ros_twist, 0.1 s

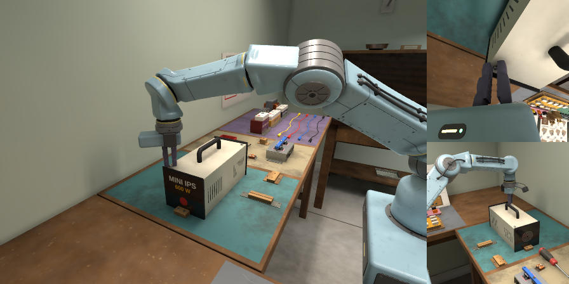R 666 261 931, 0 0 -100, -75 -67 0, 9. Camera 277 684 1209, 48 -79 -37, -86 -52 -1

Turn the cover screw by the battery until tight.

twist: {linear: {x: -0.007, y: 0.006, z: 0.001}, angular: {x: 0.01, y: 0.00, z: -2.06}}
gripper: {position: 0.000}
